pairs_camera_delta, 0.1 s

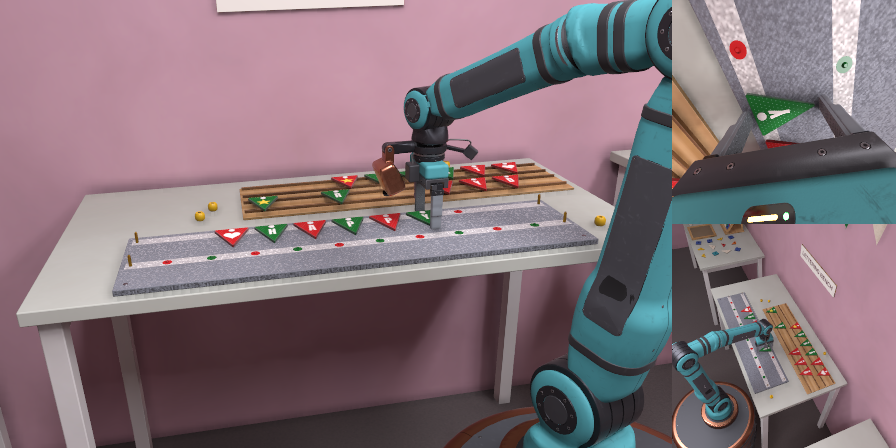R 191 -21 1289, 3 93 37, 18 36 -92, 93. Camera 499, -3 -93 -38

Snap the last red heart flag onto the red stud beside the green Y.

position x=+0 y=-14 z=-4 rotation rx=+0.4 ry=+0.0 rz=+0.1
